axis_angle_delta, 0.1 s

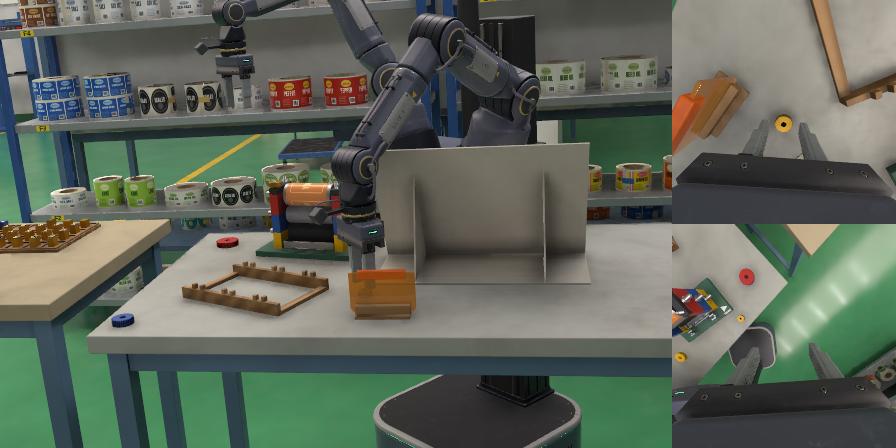R 428 -374 322, 0 0 -100, 0 -100 0, 70. L 593 284 36, 0 0 -100, -23 -97 0, 42. Base. Camera 1567 1494 565, -58 -77 -26, -78 62 -8

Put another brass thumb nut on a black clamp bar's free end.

right position: 0.0 0.0 0.0; rotation: 0.75 0.66 -0.02 0.1
left position: -0.1 -0.1 -1.5; rotation: 0.21 0.97 -0.08 0.1; gripper: 4.0
base: 0.0 0.0 0.0
